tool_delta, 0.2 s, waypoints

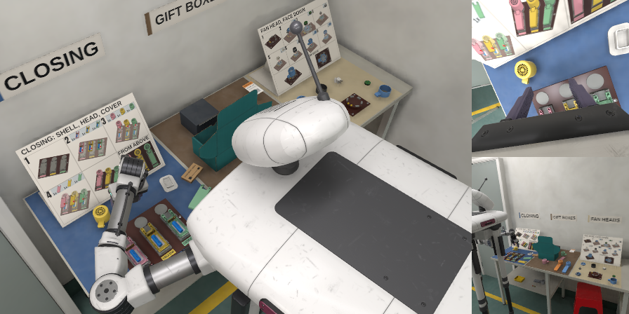R -346 1175 810, -27 95 17, 84 15 52, 70. Base. Camera 1283, 1 76 65, 100 -1 0

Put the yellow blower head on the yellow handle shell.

R500500500 B503536500
